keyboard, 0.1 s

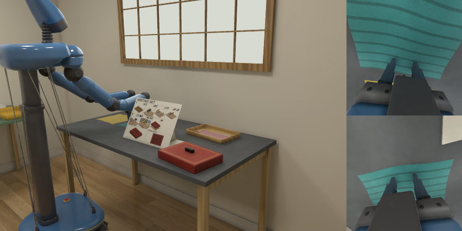R -225 634 2233, 0 100 0, -69 0 -72, 45. L -352 635 2353, 0 100 0, -69 0 -72, 45. Base. Camera 654, 0 25 97, 100 2 0

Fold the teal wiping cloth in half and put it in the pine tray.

-
